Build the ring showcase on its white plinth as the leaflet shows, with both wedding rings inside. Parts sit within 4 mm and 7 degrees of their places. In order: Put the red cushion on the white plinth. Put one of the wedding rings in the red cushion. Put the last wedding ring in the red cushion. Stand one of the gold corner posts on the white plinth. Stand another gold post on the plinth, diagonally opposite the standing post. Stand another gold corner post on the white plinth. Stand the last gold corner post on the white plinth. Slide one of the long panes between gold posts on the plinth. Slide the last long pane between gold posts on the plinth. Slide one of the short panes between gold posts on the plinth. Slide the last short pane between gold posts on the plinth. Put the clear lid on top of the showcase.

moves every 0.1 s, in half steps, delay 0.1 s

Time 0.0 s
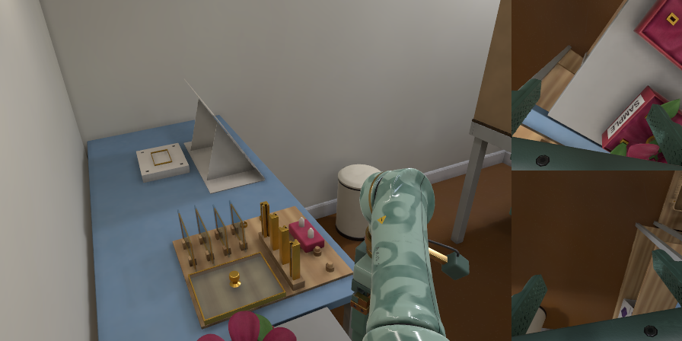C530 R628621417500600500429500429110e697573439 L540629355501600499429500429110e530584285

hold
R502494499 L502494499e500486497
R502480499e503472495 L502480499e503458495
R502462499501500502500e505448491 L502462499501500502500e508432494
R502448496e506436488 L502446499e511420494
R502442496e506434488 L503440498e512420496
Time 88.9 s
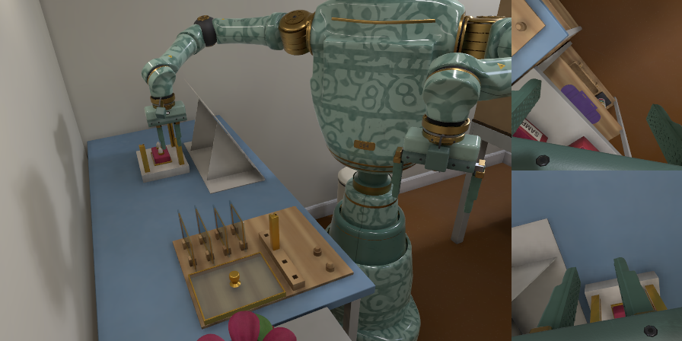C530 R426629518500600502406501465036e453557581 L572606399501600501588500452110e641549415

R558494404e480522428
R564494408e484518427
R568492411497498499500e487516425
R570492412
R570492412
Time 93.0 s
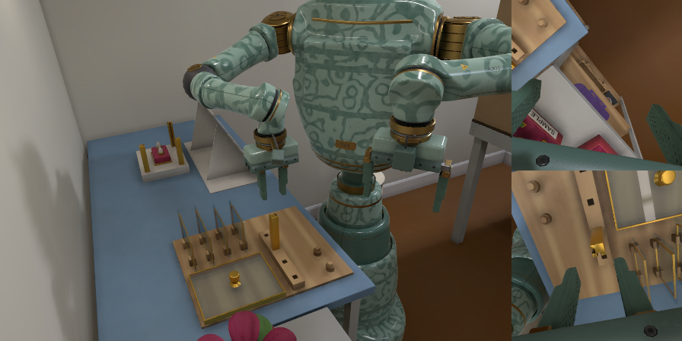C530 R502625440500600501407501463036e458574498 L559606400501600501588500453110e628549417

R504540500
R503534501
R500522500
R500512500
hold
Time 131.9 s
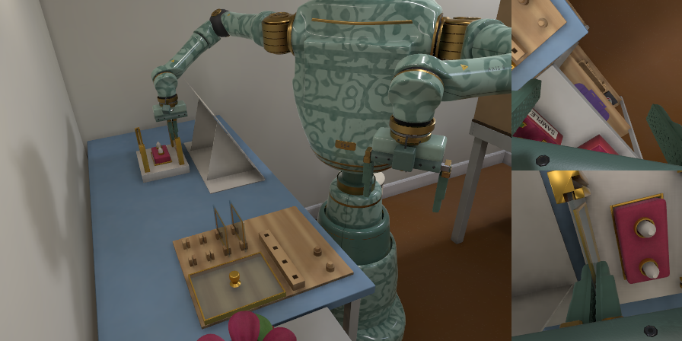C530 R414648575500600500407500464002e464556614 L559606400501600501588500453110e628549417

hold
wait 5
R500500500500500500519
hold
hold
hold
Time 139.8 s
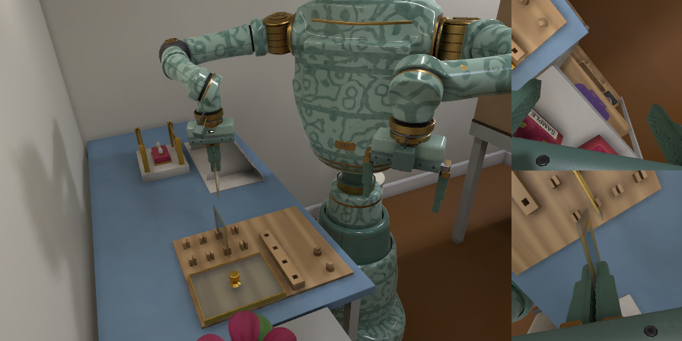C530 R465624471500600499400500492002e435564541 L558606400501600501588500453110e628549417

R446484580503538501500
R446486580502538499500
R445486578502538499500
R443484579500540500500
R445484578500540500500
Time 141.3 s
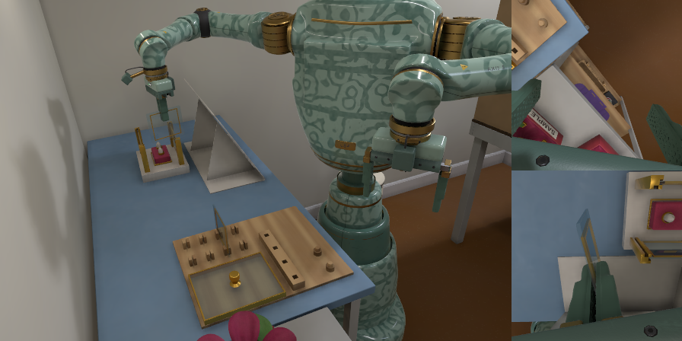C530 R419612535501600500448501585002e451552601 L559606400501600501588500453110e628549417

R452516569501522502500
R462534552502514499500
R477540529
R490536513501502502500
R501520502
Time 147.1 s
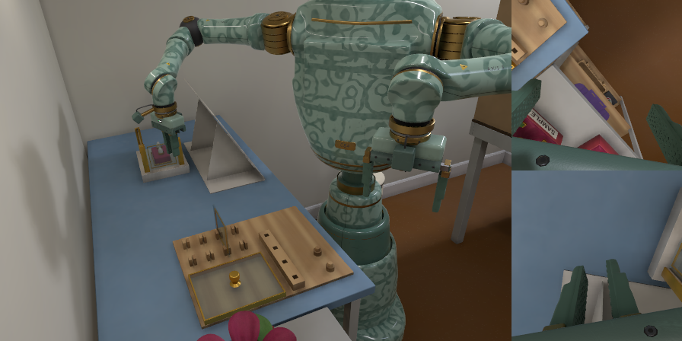C530 R427636518500600500425500567021e442557587 L558606400501600501588500453110e628549417

R546502426500460500500
R543502425500460500500
R543500425500460500500e479510426
R544500427498460501500e483504425
R544500427498462501500
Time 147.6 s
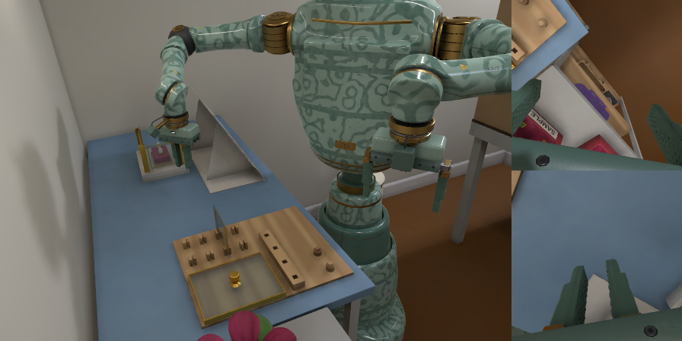C530 R437636500500600500408500539021e436561570 L558606400501600501588500453110e628549417

R544502427499462498500
R544500427499460498500
R546500426500460500500
R546500426498460501500
R544502427497460499500
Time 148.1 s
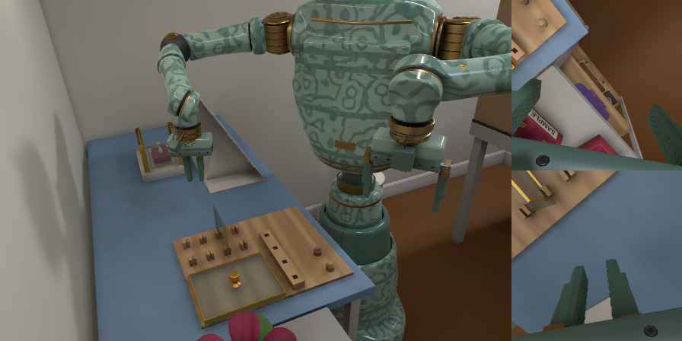C530 R450637478500600500400500500021e434562550 L558606400501600501588500453110e628549417

R543500425499460498500
R546500421500460500500
R547502419498466501500
R549504418498474501500
R541508434498484501500
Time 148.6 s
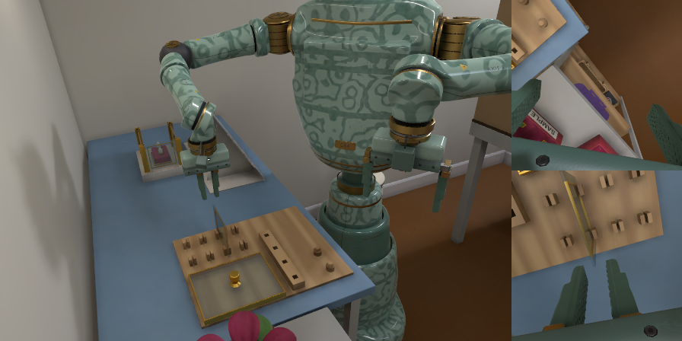C530 R463637458500600500406500466021e438564527 L559606400501600501588500453110e628549417

R525516460
R510518483
hold
hold
hold
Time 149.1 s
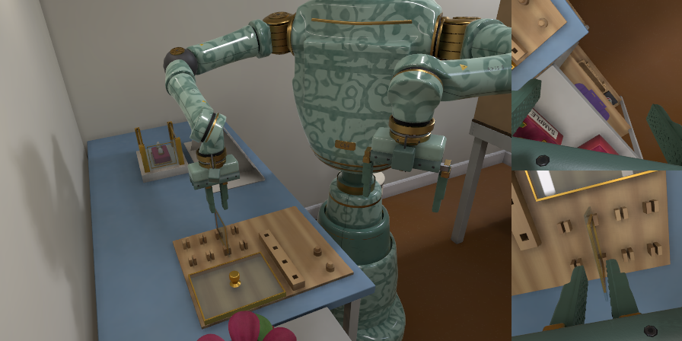C530 R467640450500600499408500461021e443566517 L558606400501600501588500453110e628549417

R499518503
R497536503
R499548503
R500548500
R501542502
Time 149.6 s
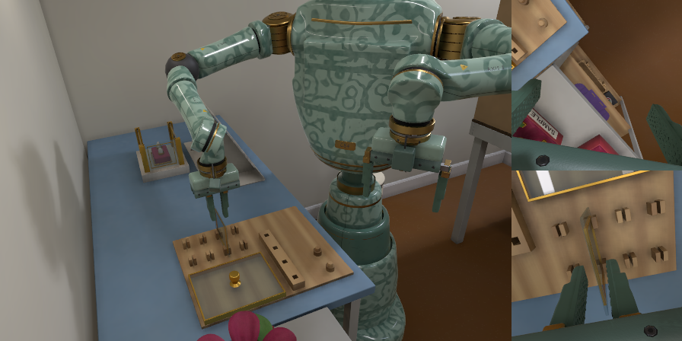C530 R467648450500600499408500461021e443570516 L558606400501600501588500453110e628549417

R499528503
R500512500
hold
hold
R500500500500500500479
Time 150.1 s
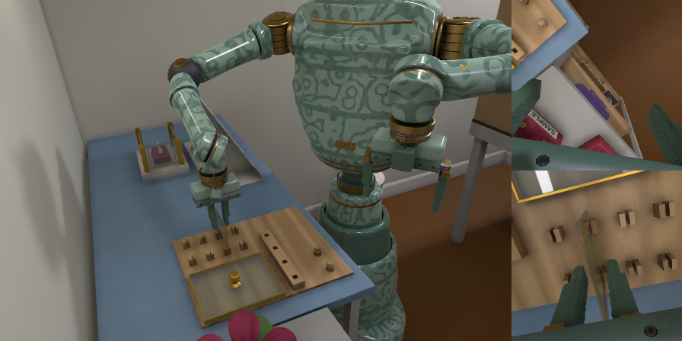C530 R467653450500600499408500461021e445573516 L559606400501600501588500453110e628549417

hold
hold
hold
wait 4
R501480502
R501460502
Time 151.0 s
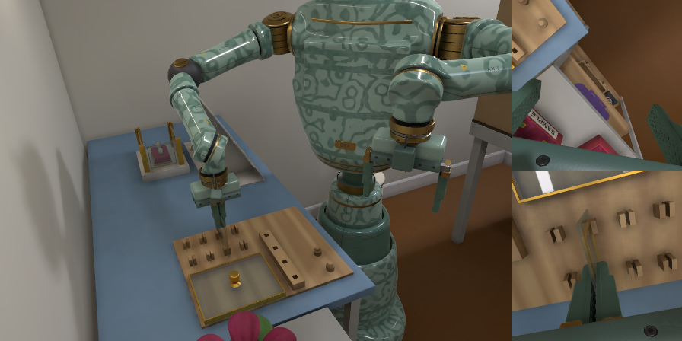C530 R467653450500600499408500461002e445573516 L559606400501600501588500453110e628549417

R498440505
R494430511502502499500
R488430529501506497500
R478436547499510498500
R465450570500516500500
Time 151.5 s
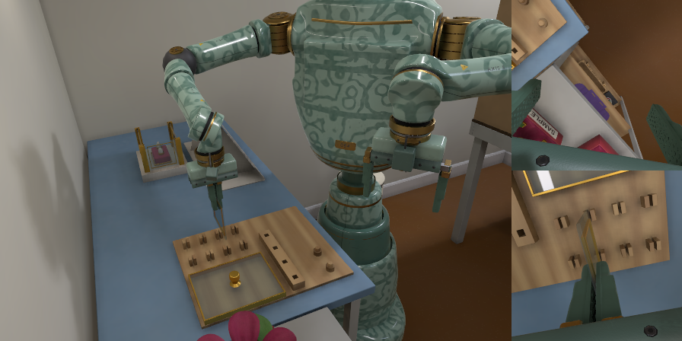C530 R466639453501600499407500463002e441565520 L559606400501600501588500453110e628549417

R457464586502524499500
R452474595502530499500
R447480601500534500500
R446482603501536502500
R446482603502538499500
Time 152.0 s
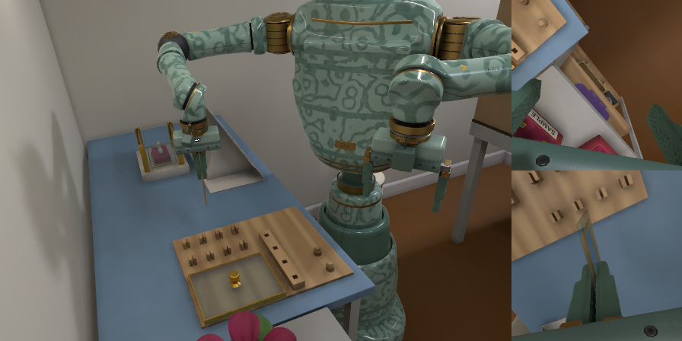C530 R454629474501600499401500485002e434560545 L558606400501600501588500453110e628549417

R447482601502538499500
R447482601502538499500
R447482601501536502500
R447482601501536502500
R448482602502538499500
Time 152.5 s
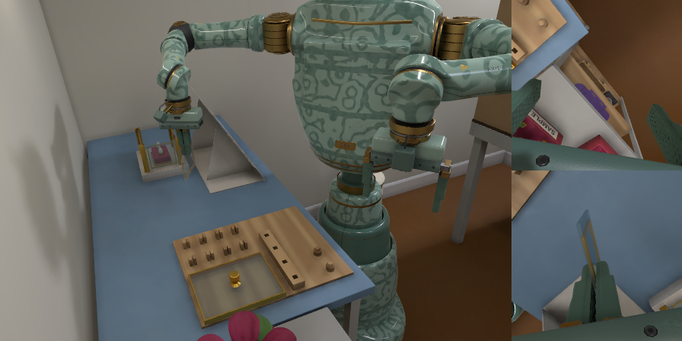C530 R441625498500600499401501516002e437558574 L558606400501600501588500453110e628549417

R447482601502538499500
R447482601500536500500e544498584
R447482601500536500500e547504574
R447482601502538499500
R447482601503538501500
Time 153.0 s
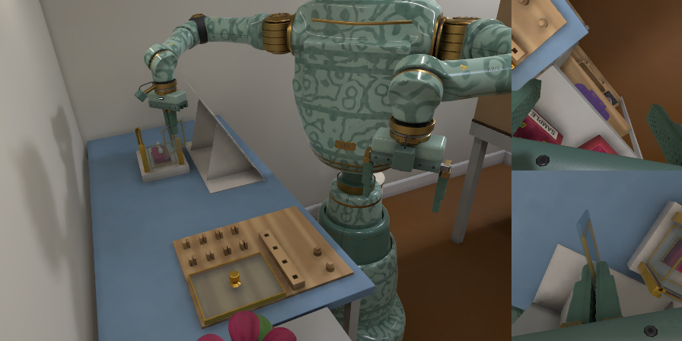C530 R426620527500600499414501550002e448557597 L559606400501600501588500453110e628549417

R447482601503536501500
R447482601500536500500e540500542
R447482599500536500500e535502533
R447482599501536502500e527498524
R447482601503536501500e523494519
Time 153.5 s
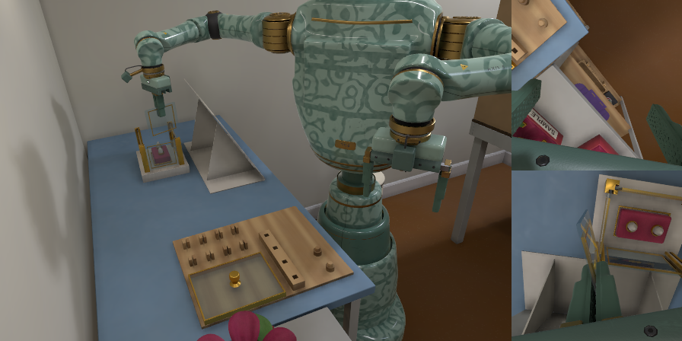C530 R413616551500600499433501574002e459556610 L559606400501600501588500453110e628549417

R447482601503536501500e513492512
R447486599500532500500e507494506
R449494593500524500500e500496500
R456516580503516501500
R465532559503510501500
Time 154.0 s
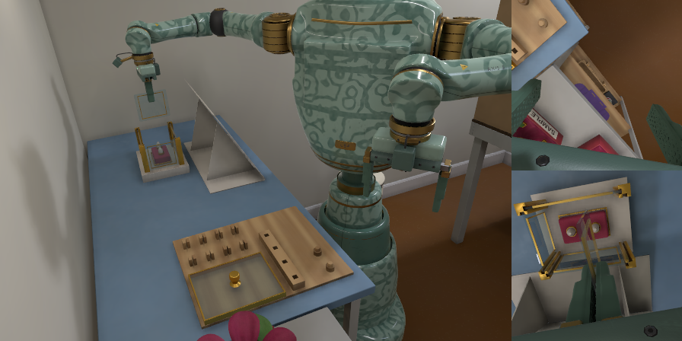C530 R398612580500600499460501592002e463555613 L559606400501600501588500453110e628549417

R481540533501504502500
R492538512
R498522501
R499506498
hold
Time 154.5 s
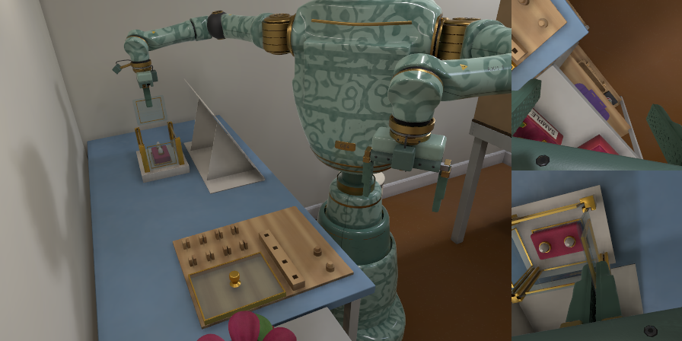C530 R393620588500600500464500593002e462557612 L558606400501600501588500453110e628549417

hold
hold
R500502500
R501506502502500499500
R501508502
R500510500
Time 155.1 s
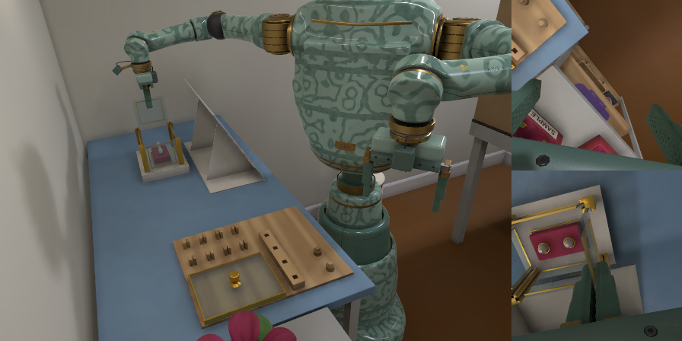C530 R393621588500600501464499593002e462557612 L558606400501600501588500453110e628549417

R500512500
R500512500
R502508499
R502504499
hold
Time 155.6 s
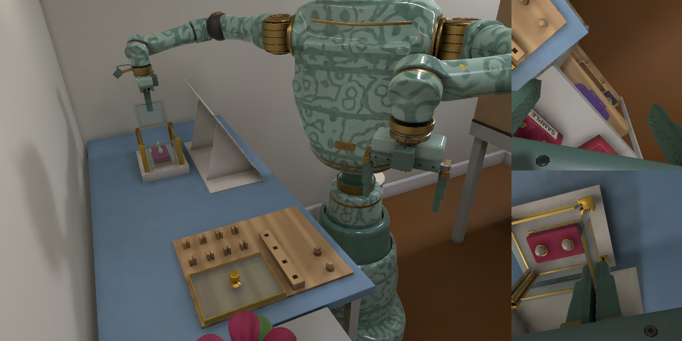C530 R393624588500600501464499593002e462558612 L558606400501600501588500453110e628549417

hold
R500522500
R500544500e497522497
R500562500
R500568500
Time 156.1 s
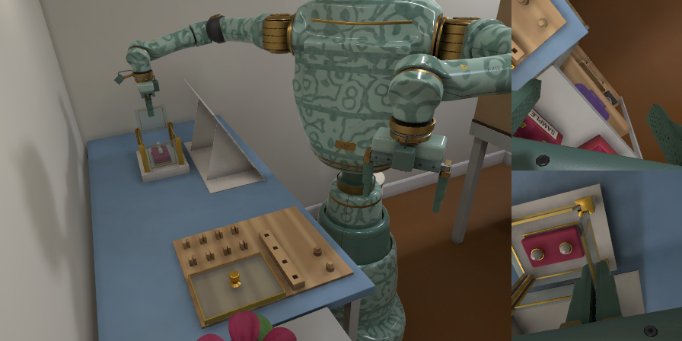C530 R393630588500600501464499593002e461560611 L559606400501600501588500453110e628549417

R500570500
R500564500
R502550499
R502534499
R502516499
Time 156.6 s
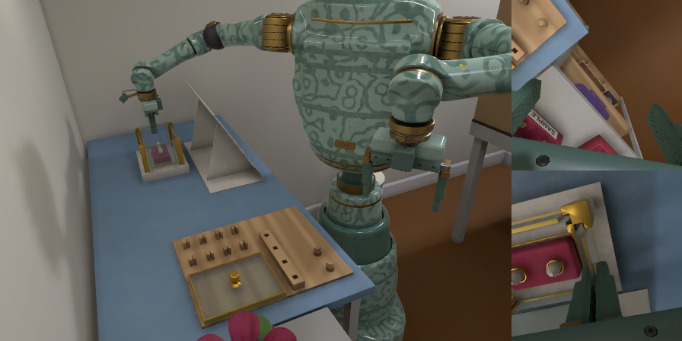C530 R393646589500600501464499593002e459565608 L558606400501600501588500453110e628549417

hold
hold
hold
hold
R500500500500500500500
hold
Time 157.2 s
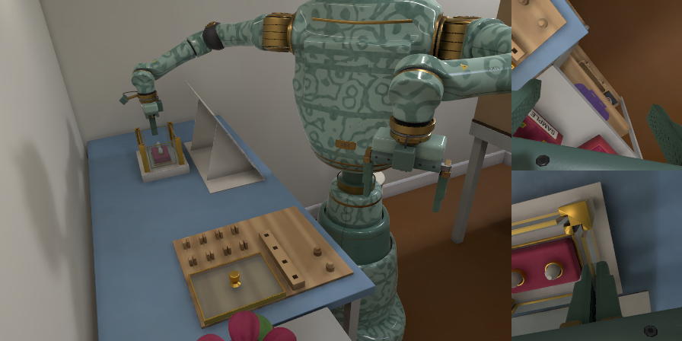C530 R393647588499600501464498593002e458565608 L559606400501600501588500453110e628549417

hold
hold
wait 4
R500500500500500500519
hold
hold
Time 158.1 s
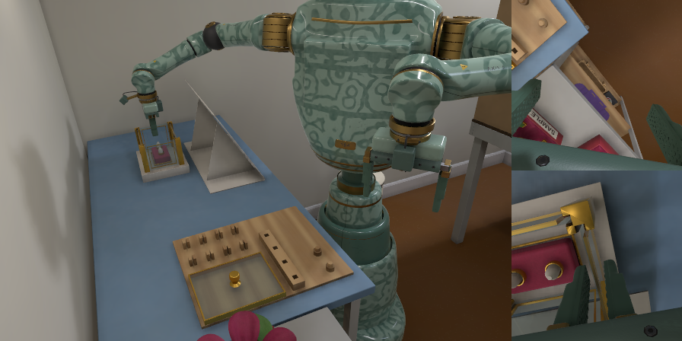C530 R393647588499600502464498593017e458565608 L559606400501600501588500453110e628549417

hold
hold
R501486502
R501468502
R504448499
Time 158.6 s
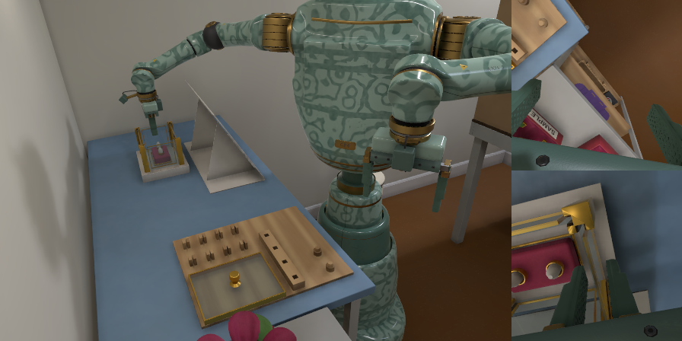C530 R392645589499600502464498593021e458565608 L558606400501600501588500453110e628549417

R506436493
R515442477499496498500e511482511
R526458453499492498521e507492508
R537476430499484498500e507496506
R543492414501472497500e497498497
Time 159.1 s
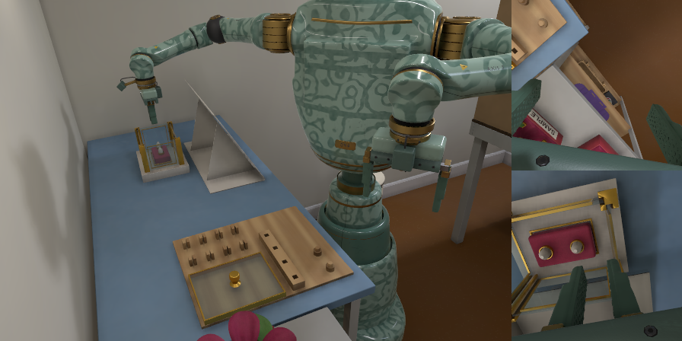C530 R397632581499600501460499592038e461561611 L558606400501600501588500453110e628549417

R545502413501464497500
R541506424501462497500
R535506432501460497500
R531504438501460497500
R531504442501462497500
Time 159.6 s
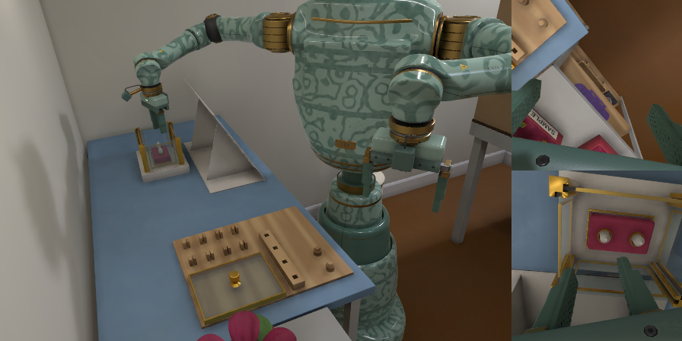C530 R407633561501600503433498574042e458559609 L558606400501600501588500453110e628549417

R531504442501460497500
R530506441503460497500
R530504441504460499500e474502472
R530504441502460499500
R531504442501460497500
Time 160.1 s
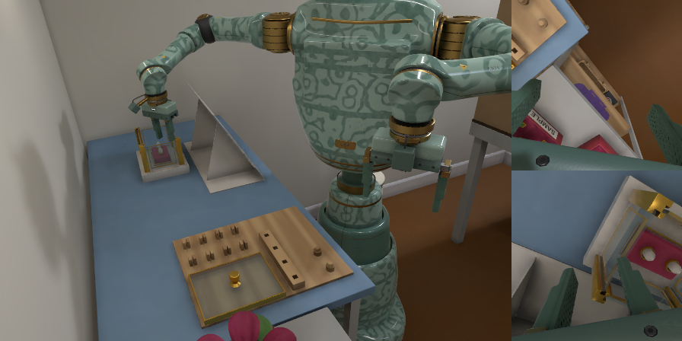C530 R415635545501600506411498545042e452558602 L558606400501600501588500453110e628549417

R529504443501462497500
R528504441502462499500
R530506441502462499500
R530504441502460499500
R529504443503460501500
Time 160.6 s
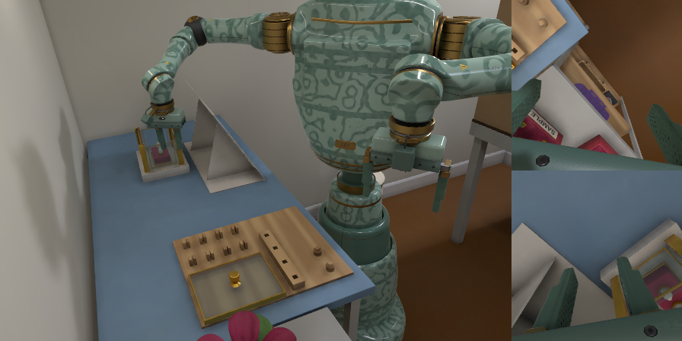C530 R423636529500600508401499511042e445558592 L558606400501600501588500453110e628549417

R529504443503460501500
R530504441502462499500
R530504441502460499500
R528504441503460501500
R528504441503460501500
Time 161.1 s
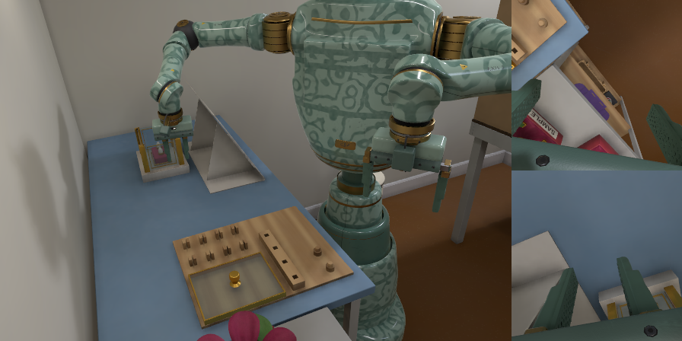C530 R431638514496599510403499474042e439558579 L558606400501600501588500453110e628549417

R521504455503472501500
R511502478
R503500497500498500500
hold
hold
